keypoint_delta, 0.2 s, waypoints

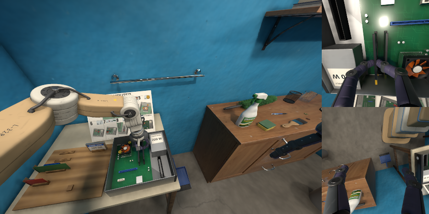R 393 286 149, 0 100 0, -99 0 11, 126, tips 0 -74 146, 0 74 147. L -104 553 346, 6 100 5, -98 7 -19, 0, tips 0 8 145, 0 -7 146. Base. Camera 1395, 0 61 80, 100 0 0

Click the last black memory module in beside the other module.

R500500500i500500500 L498500499t500477487i500533478 B500500500
